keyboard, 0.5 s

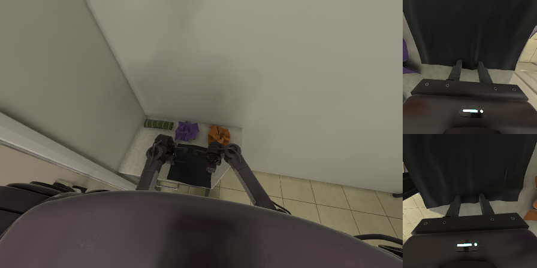R 53 749 260, -3 100 1, 19 0 98, 43. L -164 749 301, 3 100 0, -19 0 -98, 37. Base. Head 9 57. Camera 1562, 0 84 54, 100 0 0

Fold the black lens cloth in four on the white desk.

R> a1 x12 L> x6
